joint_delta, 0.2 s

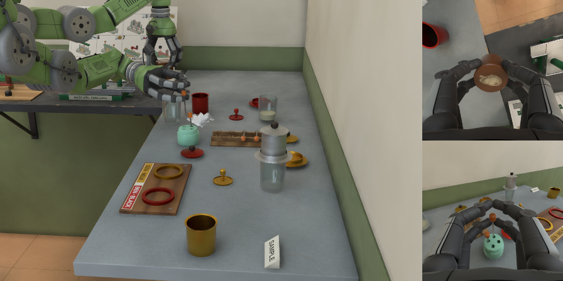R joints -56 14 36 36 46 139 -47, 508 13 144, 59 -80 -14, -80 -59 0, 0, tips 19 -6 146, 18 7 146, -18 9 145, -18 -9 145. L joints 22 9 61 44 116 153 54, 535 382 131, 0 -1 -100, -77 64 0, 30, tips 18 21 146, 18 -26 146, -18 -33 145, -18 28 146. Torso joints 743. Base. Camera 205 -1190 504, 28 89 -37, 95 -30 -1

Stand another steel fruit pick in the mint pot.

R500498503506497502492500t500502499i500497499m500497499r500503498 L500500507495496505496485t499484494i503533486m503532489r503463483 T497 B500500500
